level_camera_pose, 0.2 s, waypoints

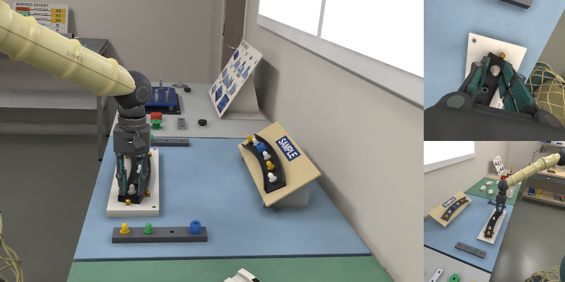R -162 474 954, 0 100 -1, -100 0 -7, 30. Camera 1391, 2 35 94, 100 -6 0
R460619489500600499400500493030

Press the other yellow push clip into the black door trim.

R459618488500600500400500493030
